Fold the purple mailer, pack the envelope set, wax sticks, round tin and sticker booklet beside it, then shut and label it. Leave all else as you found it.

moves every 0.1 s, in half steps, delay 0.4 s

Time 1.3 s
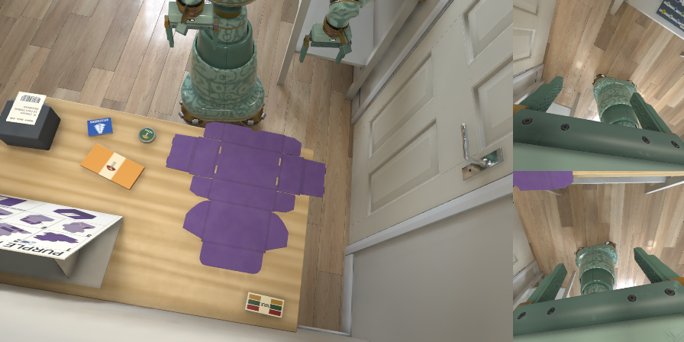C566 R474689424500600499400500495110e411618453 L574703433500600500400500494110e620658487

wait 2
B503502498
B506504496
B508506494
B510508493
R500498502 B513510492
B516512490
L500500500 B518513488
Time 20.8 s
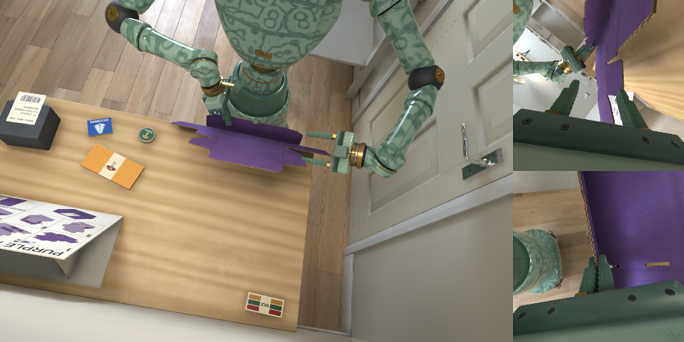C566 R504734387538587467484471406003e423689444 L555703356414539532487544411061e641676399

hold
L500500500
L500500500500502500460
L500500500500502500460
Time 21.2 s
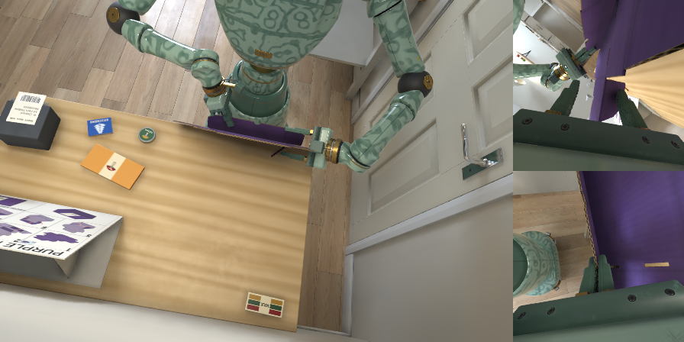C566 R506733386539586466484470406003e423690443 L543709361414538534485545412060e636681398

L498498500500500500460
hold
hold
hold
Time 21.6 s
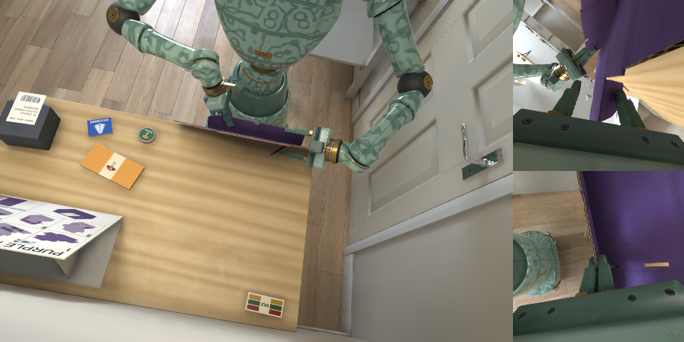C566 R506733386539586465484469406003e423690443 L543709361414538534485545412040e636681398

L498500502
R502496502506500498500 L496508490496504504500
R502492506510500498500 L493516474490504504500
R502486504510500496500 L493522466486504504500
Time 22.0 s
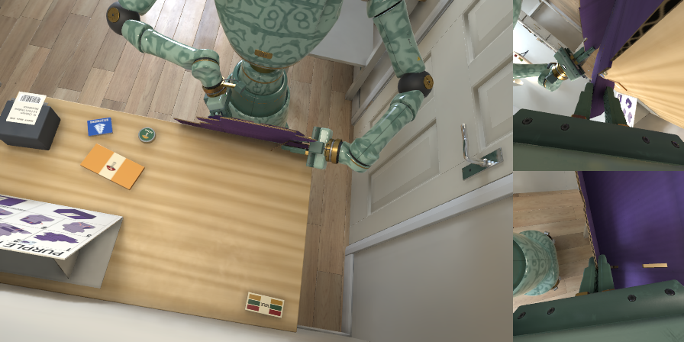C566 R505733386538586465484469406003e423690443 L543709360414539533487545412019e636681398

R502484502508500496500 L493526466486504504500
R502480500508500496500 L493528468484502504500
R502480498508500496500 L493530472482502502500
R502480494508500496500 L493530476482502502500
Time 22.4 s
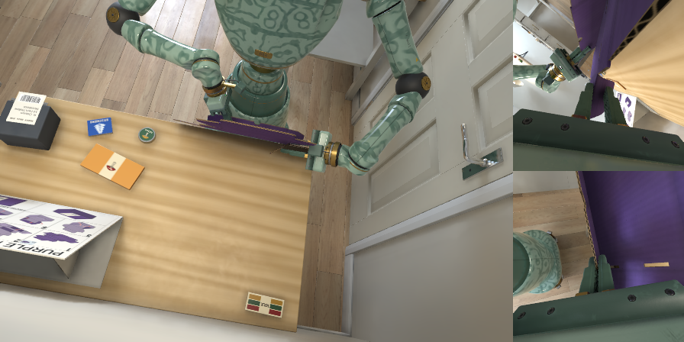C566 R505733387538587468484472405003e423689442 L543710357414539532486542410018e634682397

R502482492508500494500 L496530482480502501500
R502484490506500494500 L496530486478502501500
R502484488506500496500 L496530490478504503500
R500482486506500496500 L496532492480504503500
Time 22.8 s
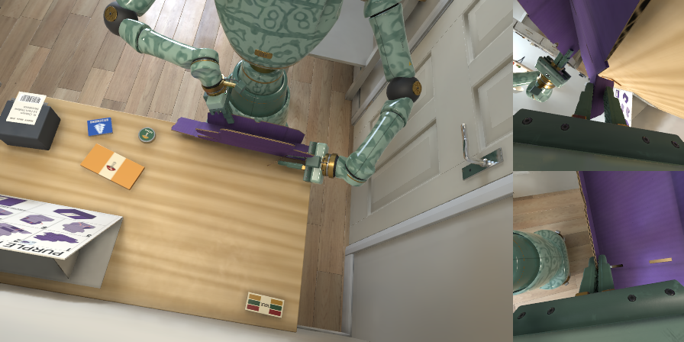C566 R505729387538589475484480403003e423686439 L541716350412539528485533407018e628684395

R500484482504502496500 L496532490480504501500
R497492466496502498500 L493530474
R493500452488502498500 L491528460
R493508460484502500500 L491526468498504498500
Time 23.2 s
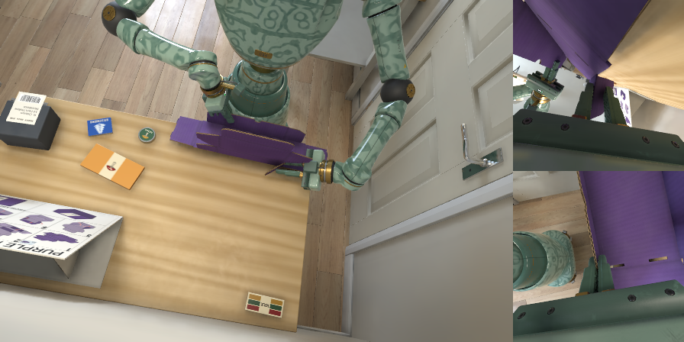C566 R505726386540590482484487402003e423683436 L541722346411541522485519403018e625687396

R497510478486502500500 L494522488
L496512502
hold
hold
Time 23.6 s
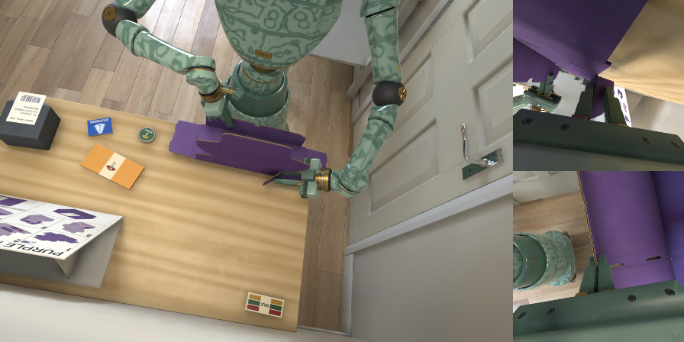C566 R504725380540590482484488402003e425682433 L540728339411541519485511402018e618688393

R500502494496502502521
hold
hold
hold
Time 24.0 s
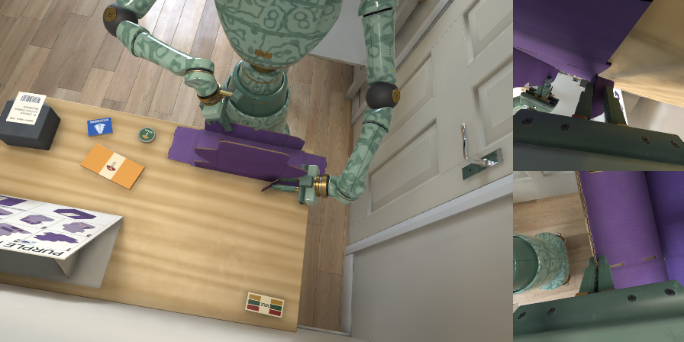C566 R504726378541589478484483403003e425683434 L539730337411542518485510402018e614688392

R496502500
R468504507496504498500
R434508512494506496500
R418508516492506494500
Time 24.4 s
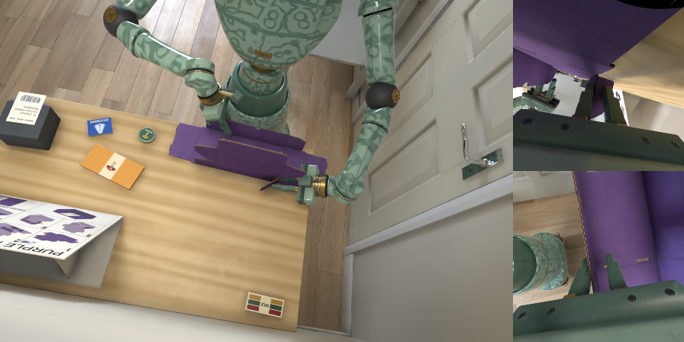C566 R504726378540589476483482403024e425683434 L539731337411542519484511402018e614688391

R424508514494506496500
R450504501496504498500
R478498487
R493494478
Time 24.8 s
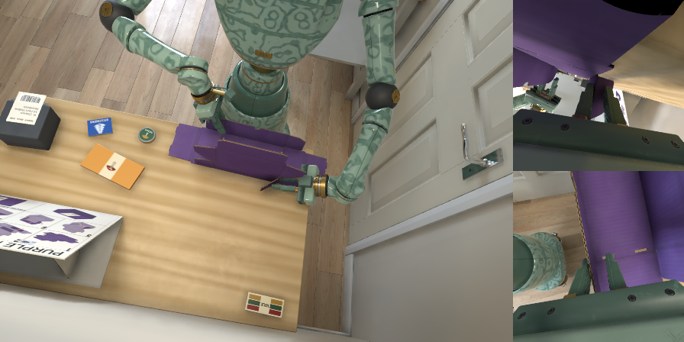C566 R497727379541587473481480404024e420683440 L539731337411542519484511402017e613688392

R497494476
R501492474502500500500
R507490470504500500500
R517488464506498500500
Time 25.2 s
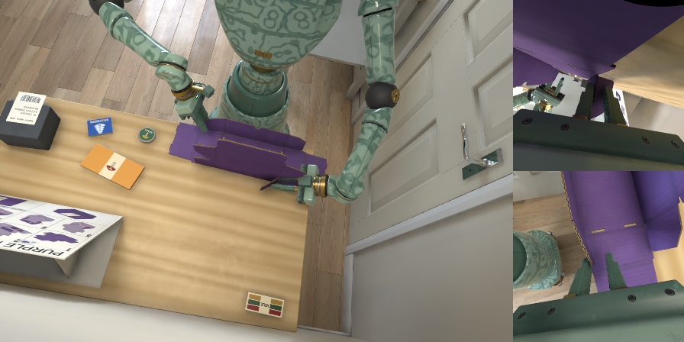C566 R486728379542585469478477405024e413680448 L539731337411542519484511402017e614688392

R529488459508498498500
R545490463510498498500
R555494472510498498500
R558498490506498500500
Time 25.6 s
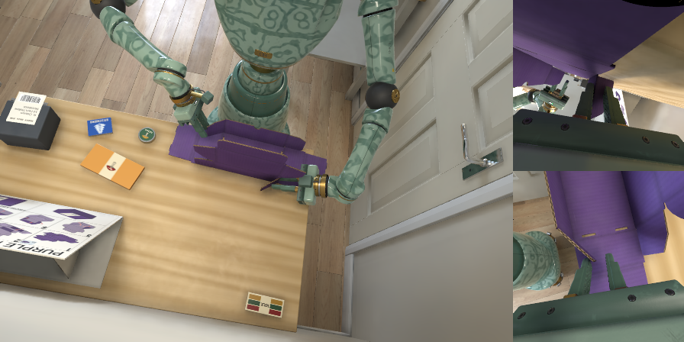C566 R486726373542586471478479405024e416680443 L539731337411542519484511402017e614688392

R554500505502500500500
R544500515
R531502519
R516502514
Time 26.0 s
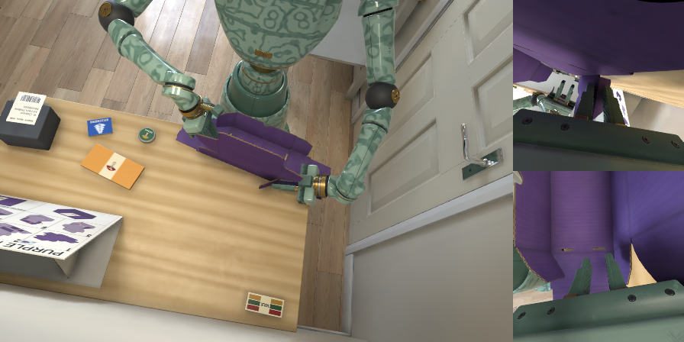C566 R493725366544587477480485403024e424680432 L539731337411542520483511402015e613688391

R502498502
R474496489
R447496479
R432498494
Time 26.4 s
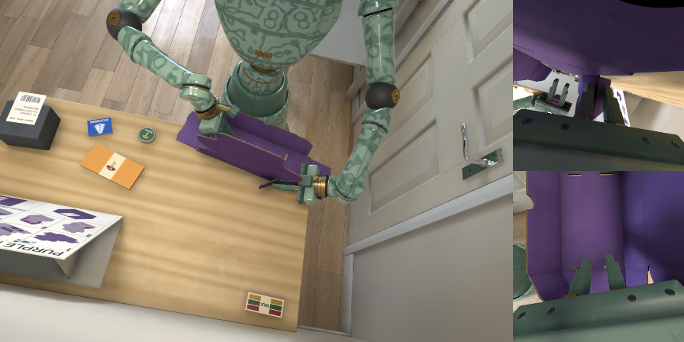C566 R505725368544587479480487403024e428681429 L539731337411542520483510402015e613688391

R424498512
R418492502
R419488482
R447490481
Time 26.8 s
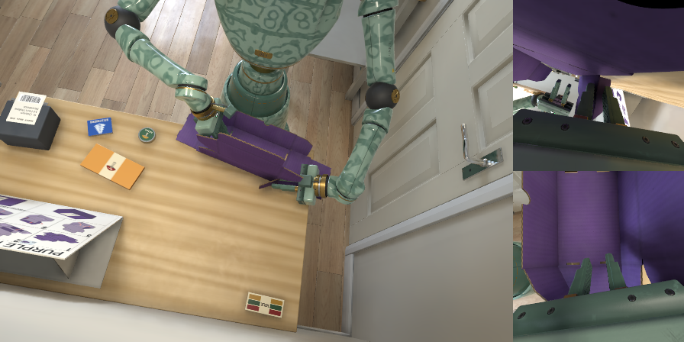C566 R500725366544587479480487403024e426680430 L539730337411542520483511402015e613688391

hold
hold
hold
R500498500
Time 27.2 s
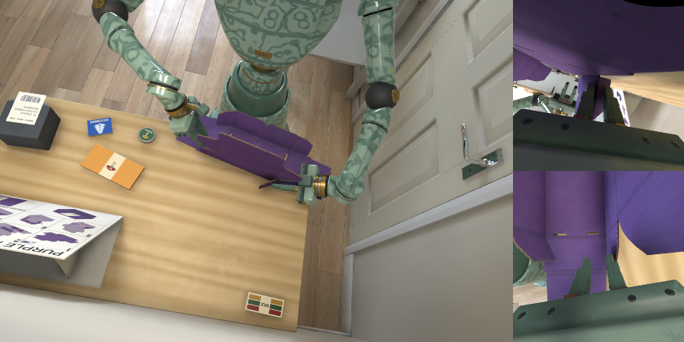C566 R483723365544587479480487403024e418677436 L539730337411542520483511402015e613688391

R496496502502506498526
R476484511518532484500
R457472521531560469500
R455470521541572463500
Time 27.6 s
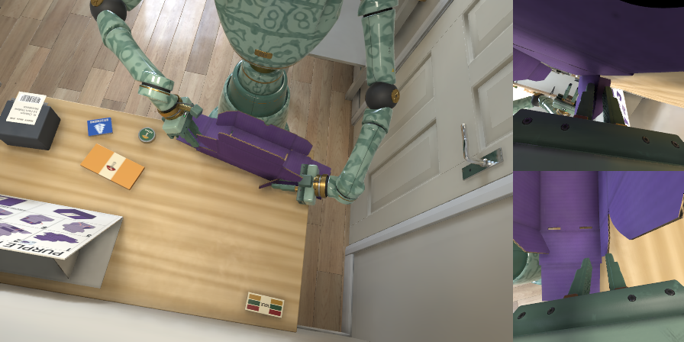C566 R480723364544587479480487403024e418676437 L539730337411542520483511402015e613688391

R462474517545572463500
R474478509549570463500
R480482505551568461500
R484484502551566461500
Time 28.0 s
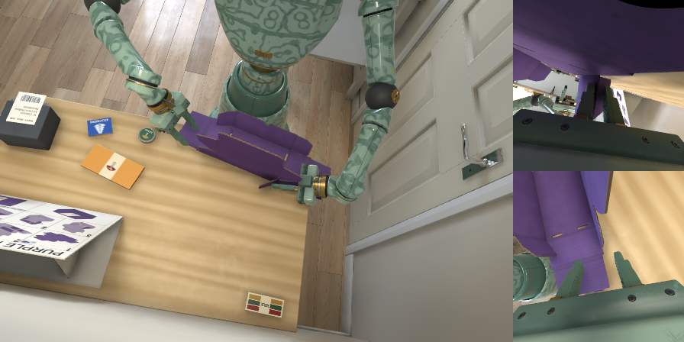C566 R474719367550584478451507413050e414674441 L539730337411542520483511402015e613688391

R488486502553566461500
R492490500555564460500
R496494498557560460500
R500496496561558458500
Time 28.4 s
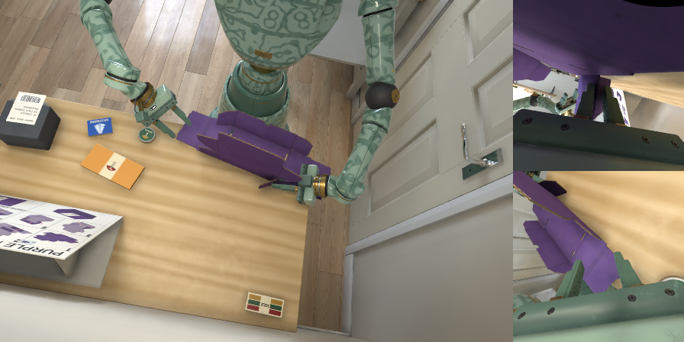C566 R469714369562575478424551459050e409671448 L539730337411542520483511402015e613688391

R504498494561556458500
R508502492563554458500
R512504492565552458500
R514508490567548458500
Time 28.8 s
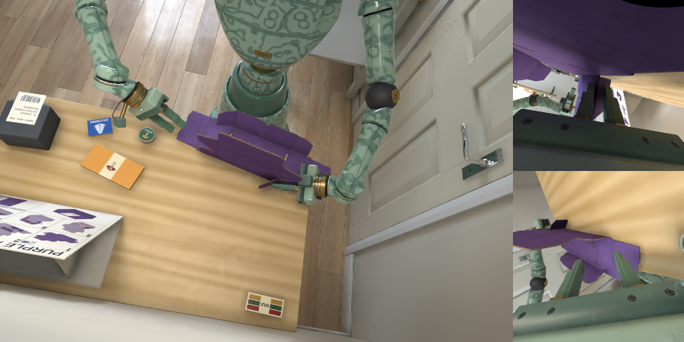C566 R467712369572565475439576522050e407669451 L539730337411542520483511402015e613688391

R516510488567546458500
R522514487569544456500e516526490
R526520487571540456500e526550493
R528522485573538454500e536566497
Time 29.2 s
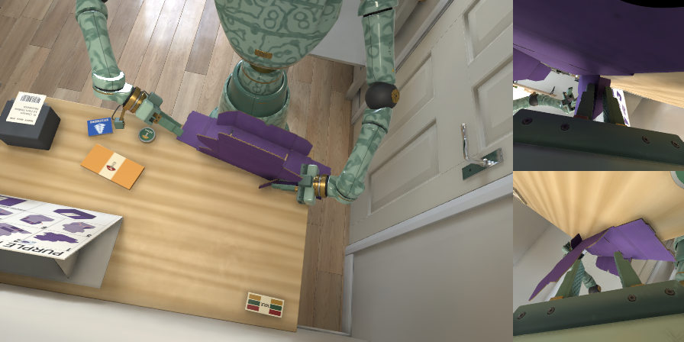C566 R469713367580553473482564575050e407670450 L539730337411542520483511402015e613688391

R526520485567536458500e536558501
R516512492541522475500e522532501
R506504498516508492500
hold
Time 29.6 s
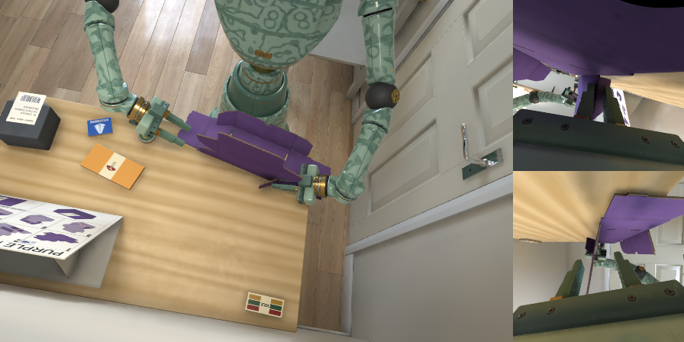C566 R474717364587541472524515596050e411676448 L539730337411542520483511402015e613688391

R500500502498500500500
hold
hold
R526510491
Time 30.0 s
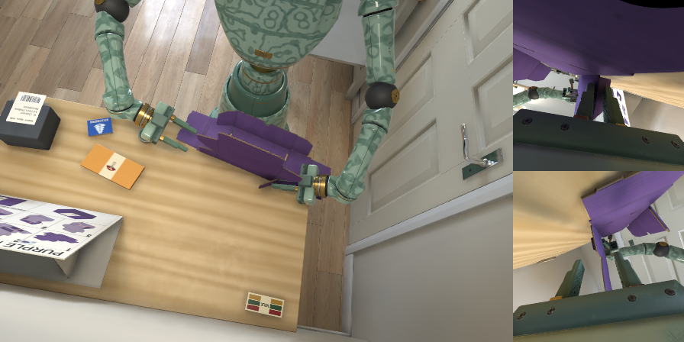C566 R477719362589534469537485592050e416684448 L539730337411542520483511402015e613688391

R554520483
R565524478
R563522480
R556520482
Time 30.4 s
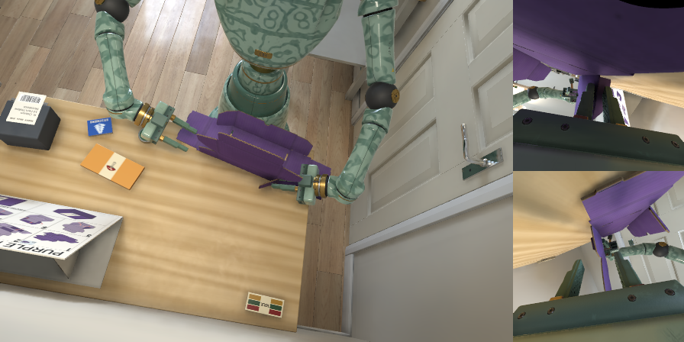C566 R477719362589534469538486592050e416684449 L539730337411542520483511402015e613688391

R546518487
R540514487
R534512489
R520508493
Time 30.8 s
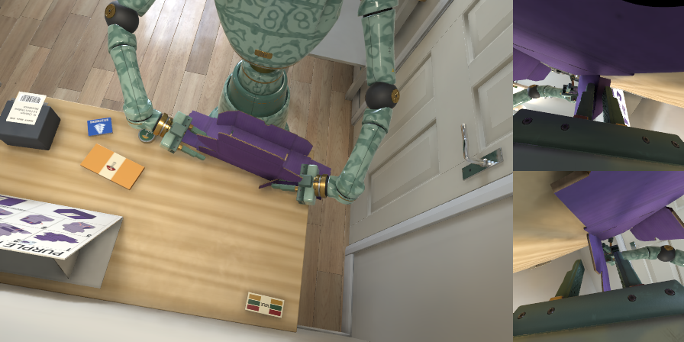C566 R491724358589534469537486592050e423689443 L539730337411542520483511402015e613688391

hold
hold
hold
R500498500500498500460
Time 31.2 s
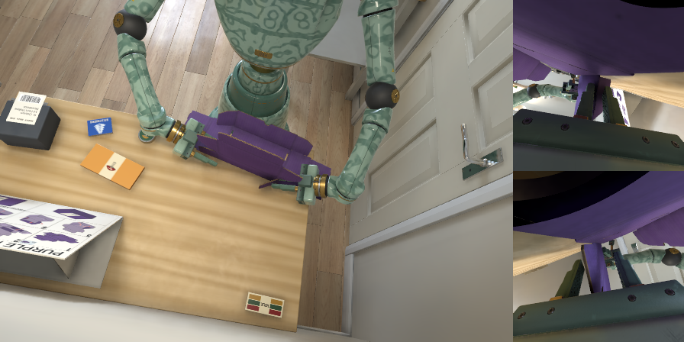C566 R499728355589534469537486592050e428692439 L539730337411542520483511402015e613688391

R500498500500498500460
R500498500500500500460
R500500502500500500483
R500500502
hold
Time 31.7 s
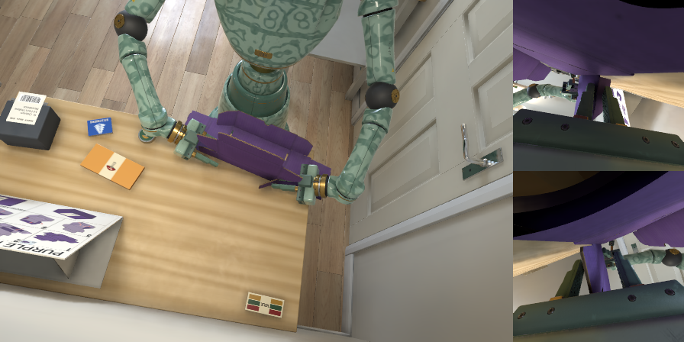C566 R499728355589534469537486592048e429692439 L539730337411542520483511402015e613688391

hold
hold
L500500500500500500529
hold
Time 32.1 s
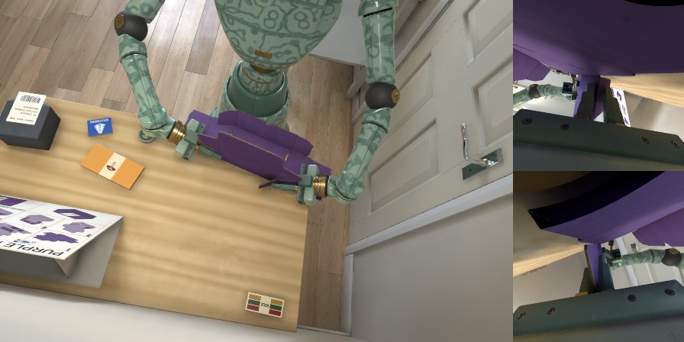C566 R499728355589534470537486592002e429692439 L539730337411542520483510402015e613688391

L500500500
hold
L512494498
L532484491
L548476489
L552474489
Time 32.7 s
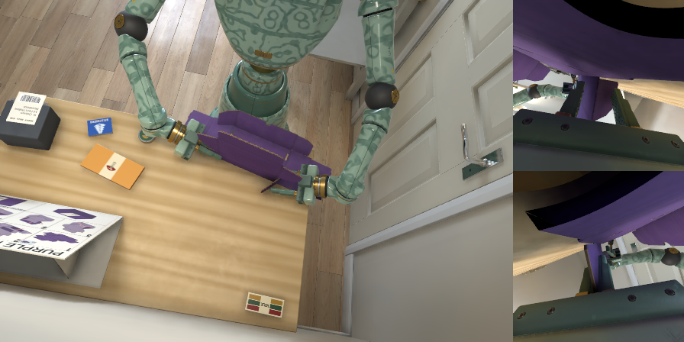C566 R499727355589533470537486592002e429692439 L539731337411542520483510402044e613688391

R500502500500498502500 L552474491498502500500
R500502500500492502500 L554472491498504498500
R500502498500484502500 L548476493496512494500e504482488
R500500496500474502500 L536486499490524486500e483480478
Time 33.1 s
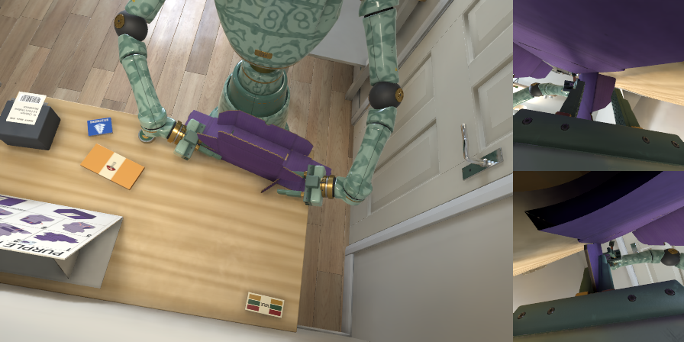C566 R499727355589533470537486592002e429692439 L545728336411542520483510402044e616687391

R498502496500470502500 L520492505486534482500
R498502496500468502500e549490449 L510496510484536482500
R500502498500472502500 L506498510484534482500
R502500500500480502500 L508500510484534482500
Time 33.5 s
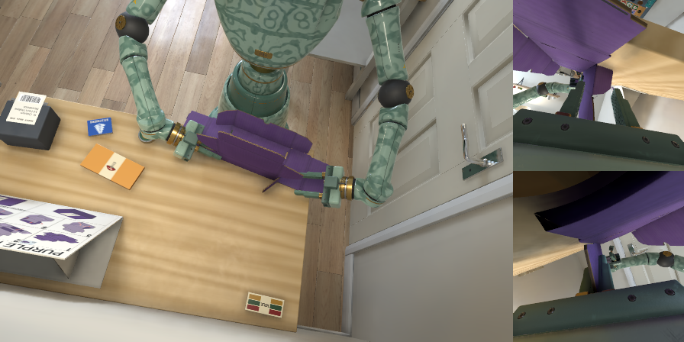C566 R499727355591533475531486594002e431692436 L556722334413544522479509403044e621683390

R502500500500488504500e527492479 L506498508488528486500
hold
R500502502500498502500
hold
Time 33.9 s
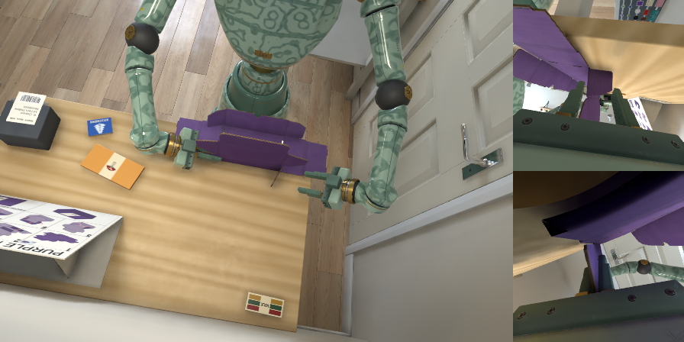C566 R498728354594533495510485598003e440689426 L560722335427558536457502410044e615678385

R500502502
R500502504490498502500 L494494502492508498518
R500502508474500505500e487524530 L484486504480522495500
R500500512462500505500e479532543 L476480507472532493500
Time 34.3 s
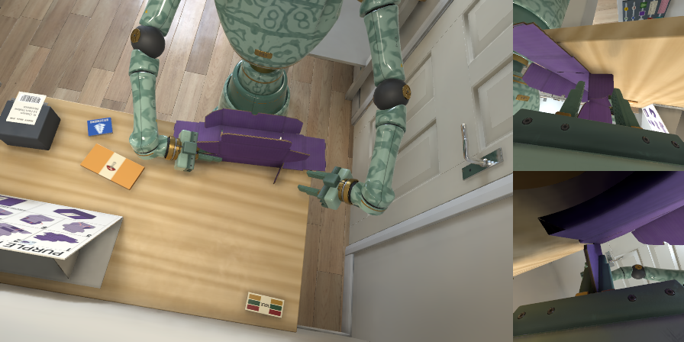C566 R498727353594533500505485599002e444688423 L560721336436564541446500416044e612675383

R498498512460500503500 L474478507470536493500
R498500510460500503500 L476480505470534493500
R500502510458500503500 L476480505470534493500
R500500510468500503500 L482484504478528495500
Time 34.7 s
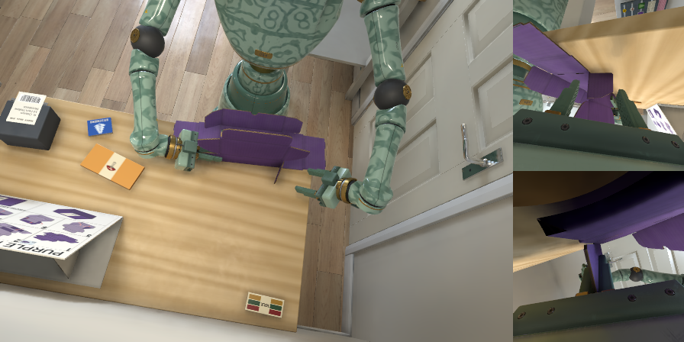C566 R499728354594535497505494600003e442691425 L559720336440568542440495420062e612674383

R500500506484500502500 L492490504490514496500
hold
L500500500
hold
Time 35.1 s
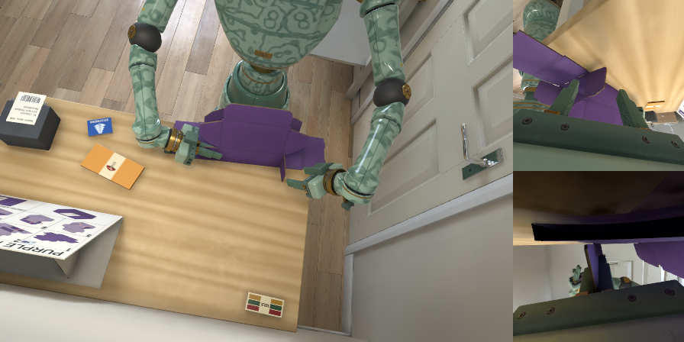C566 R499728356593534487505524597003e439696434 L554716337455581538421483442062e611672381

L492510510
L481528529
L473542543500498500500
L469546545
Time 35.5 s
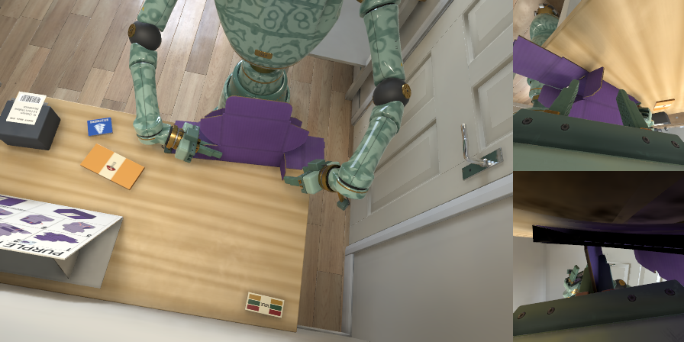C566 R499728357593534485504530595002e438697436 L552715338459583537417482448062e610671381

L485538536500498502500
L515520524502494504500
R500500500502500500500 L536506515508486510500
R500498498508500500500 L540504511520474515500
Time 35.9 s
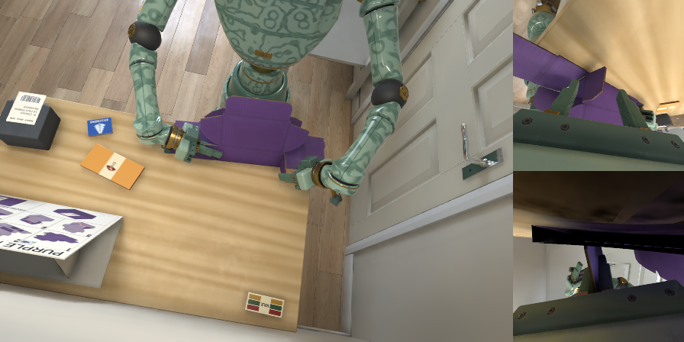C566 R499728357593534485504530595002e438697436 L549721343459583537417482447062e611676383

R500498496514500500500 L532506511529464521500
R500498494518500500500 L522506513533454523500
R500498494522500499500 L514504516537448523500
R502498494528500499500 L506500516541442525500
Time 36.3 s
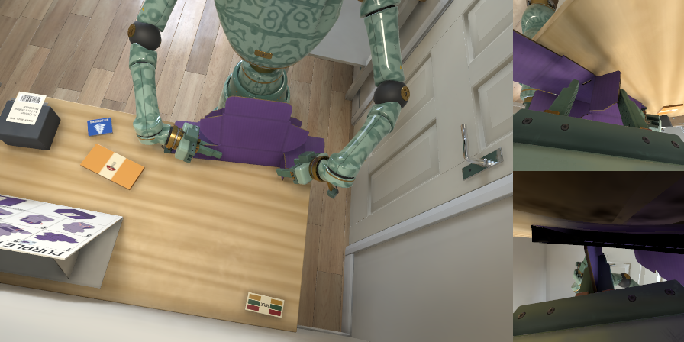C566 R498728357593534485504529596002e438697436 L550726349454581537421481442062e617681388

R500500492530500499500 L502498516541438523500
R500500492530500499500 L500498516536440517500e552526569
R500500494524502499500 L500496512526454509500e537518553
L500498506512478504500
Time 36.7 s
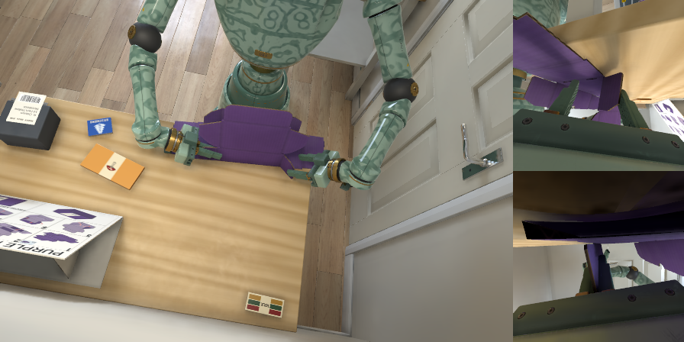C566 R498728356593535490504516599002e439695432 L555727352430562534447487416062e628686396

hold
hold
hold
L484492488502494504460
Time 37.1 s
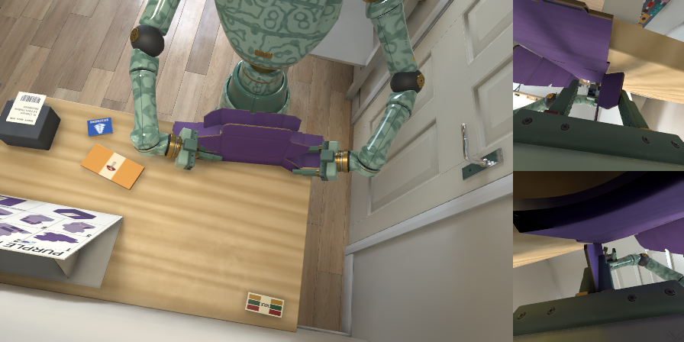C566 R498728354594535498505493600002e443691425 L556727354412546514487507401062e638691409

L465488479502488506500
R500500500500500500500 L452500487500490504500
L448516499500496502500
L454520505
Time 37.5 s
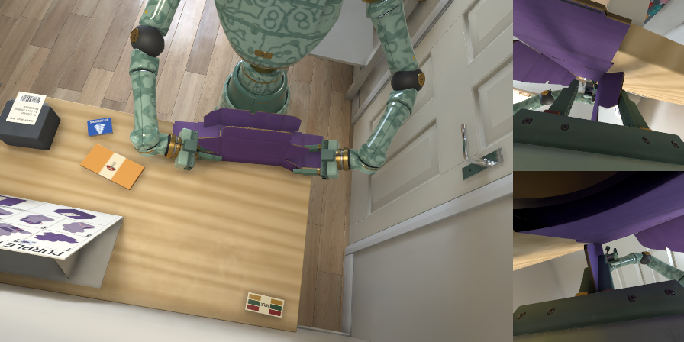C566 R498728354594535498505493600002e443691425 L555727354411545512490509401062e639691410

L466516505
L482508502
hold
hold
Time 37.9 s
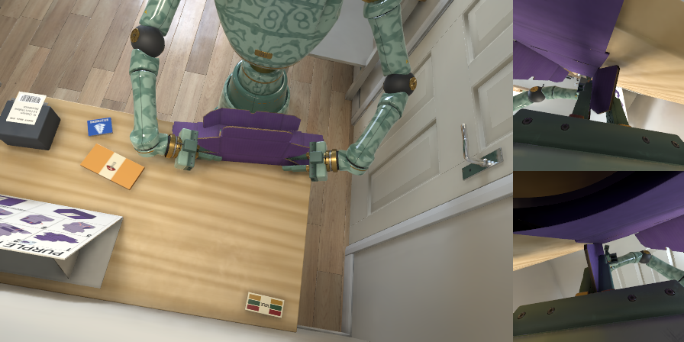C566 R498728354594535498505492600003e443691425 L545728352410542508496510401022e633694409

hold
hold
L500500500500500500478
hold
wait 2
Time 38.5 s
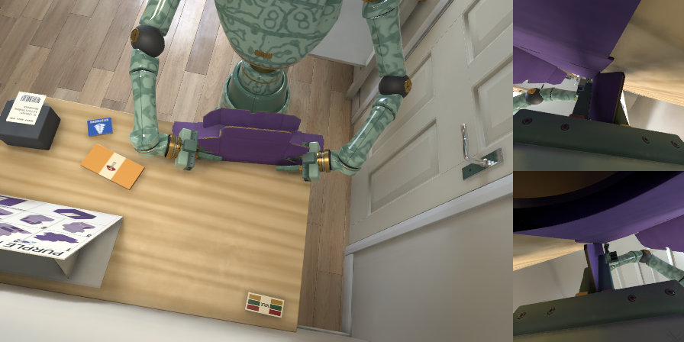C566 R498728354594535498505492600003e443691425 L542730352410542508496509401022e630696408

hold
hold
R502500500498500500533
hold
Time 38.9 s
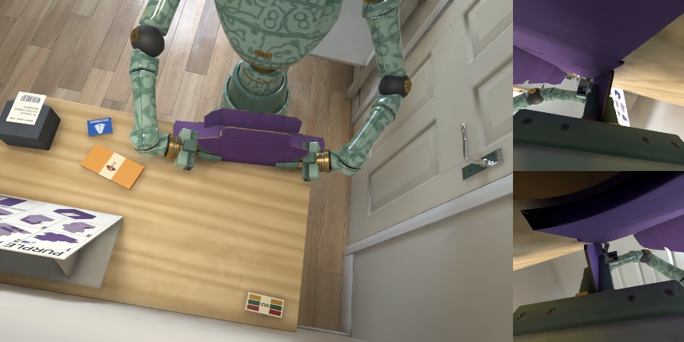C566 R498728354594535498505492600002e443691425 L542730352410542508495509401002e630696408

hold
hold
R482492502
R448480503
R424470502494498502500e474488507
